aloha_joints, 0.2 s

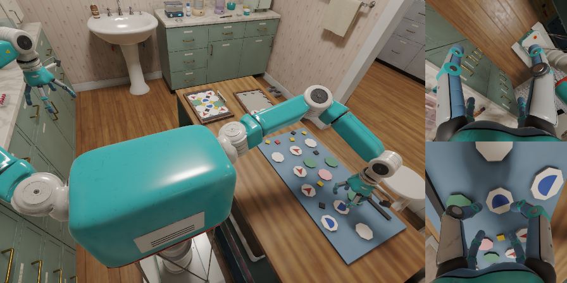R joints 91 104 112 87 71 75 -29, -216 -663 73, 0 1 -100, 75 66 1, 65, tips 0 -39 123, 40 0 123, 0 40 123, -40 0 123. L joints 119 66 -92 83 -61 97 -50, 498 282 274, 0 0 -100, 0 -100 0, 126, tips 0 73 123, 73 0 123, 0 -73 123, -73 0 123. Torso joints 339. Base. Camera -327 10 768, 60 -32 -74, -41 -91 6
[2.079, 1.152, -1.614, 1.448, -1.071, 1.701, -0.864, 1.00, 0.000, 0.073, 0.123, 0.073, 0.000, 0.123, 0.000, -0.073, 0.123, -0.073, 0.000, 0.123, 1.585, 1.822, 1.951, 1.521, 1.240, 1.301, -0.505, 0.52, 0.000, -0.039, 0.123, 0.040, 0.000, 0.123, 0.000, 0.040, 0.123, -0.040, 0.000, 0.123, 0.339, 0.000, 0.000, 0.000]

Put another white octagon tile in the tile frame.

[2.080, 1.152, -1.614, 1.449, -1.072, 1.701, -0.864, 1.00, 0.000, 0.073, 0.123, 0.073, 0.000, 0.123, 0.000, -0.073, 0.123, -0.073, 0.000, 0.123, 1.598, 1.992, 1.960, 1.356, 1.171, 1.290, -0.493, 0.52, 0.000, -0.039, 0.123, 0.040, 0.000, 0.123, 0.000, 0.040, 0.123, -0.040, 0.000, 0.123, 0.339, 0.000, 0.000, 0.000]
